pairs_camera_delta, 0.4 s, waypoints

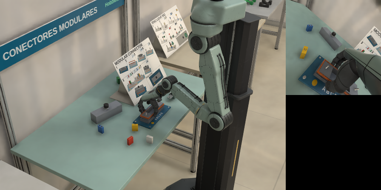R 35 100 2192, 3 82 57, -86 -27 43, 57, tips 19 17 149, 31 93 150, 8 94 150, -14 52 68. Base. Camera 1335, -1 -84 -55

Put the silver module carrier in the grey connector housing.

position x=+1 y=-47 z=-27 rotation rx=+1.6 ry=-1.4 rz=+2.1 grip=+6 thumb thumb_x=+0 thumb_y=-3 thumb_z=+0 index index_x=+0 index_y=+3 index_z=+0 middle middle_x=+0 middle_y=+3 middle_z=+0 ring ring_x=+1 ring_y=-2 ring_z=+8 | base forward=+0 left=+0 turn_left=+0.0
